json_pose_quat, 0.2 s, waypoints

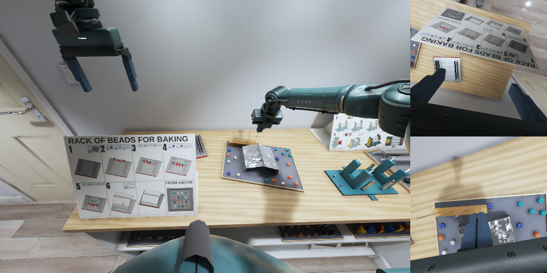R 650 -283 143, 32 -4 -95, -10 -100 1, 1. L 496 224 423, 0 0 -100, 0 100 0, 110. Base. Camera 114 -4 573, 76 -3 -65, -4 -100 0
{"right": {"position": [0.650, -0.283, 0.143], "rotation": [0.013, 0.985, -0.046, 0.164], "gripper": 0.001}, "left": {"position": [0.496, 0.224, 0.423], "rotation": [0.000, -0.001, 1.000, 0.000], "gripper": 0.110}, "base": [0.000, 0.000, 0.000]}

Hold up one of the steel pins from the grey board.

{"right": {"position": [0.650, -0.283, 0.144], "rotation": [0.014, 0.986, -0.046, 0.163], "gripper": 0.000}}
